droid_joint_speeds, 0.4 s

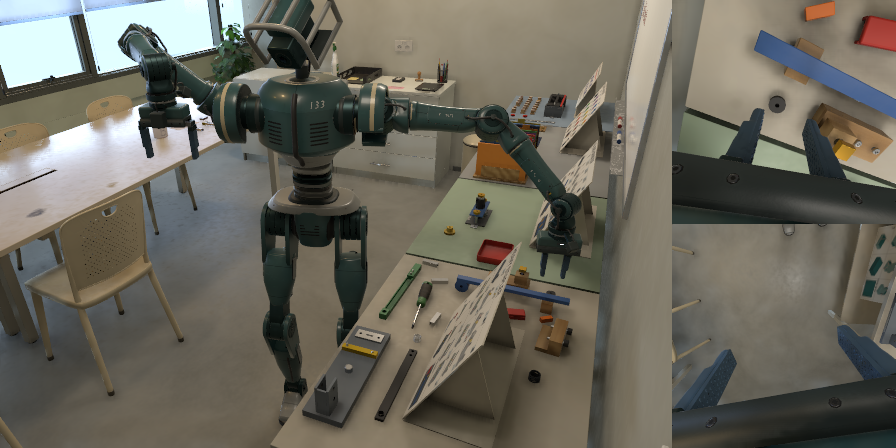R joints -20 138 36 107 -45 84 -142, 389 -253 485, 0 0 -100, 0 100 0, 110. L joints 42 91 -96 53 -50 51 -56, 194 735 87, 0 -1 -100, -7 -100 1, 43. Torso joints 496. Base. Camera 1547 382 925, -87 -17 -46, -18 98 -3

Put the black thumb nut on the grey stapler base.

[0.00, 0.00, 0.00, 0.00, 0.00, 0.00, 0.00, 0.00, -0.18, -0.26, -0.10, -0.36, 0.37, -0.07, 0.07, 0.61, 0.000, 0.000, 0.000, 0.000]
